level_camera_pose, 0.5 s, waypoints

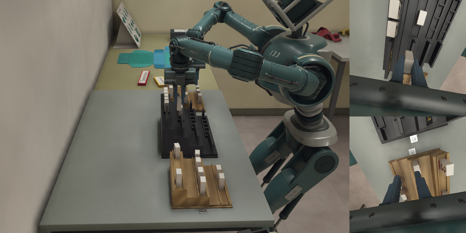R 88 613 1571, -1 100 -1, -100 -1 -2, 30. L 26 562 1253, 0 100 0, 100 0 5, 15. Base. Camera 758, 1 45 89, 100 -2 0
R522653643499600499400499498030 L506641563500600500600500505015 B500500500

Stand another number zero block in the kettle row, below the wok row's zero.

R532666685500600499400500499030 L507644608500600500600500505000
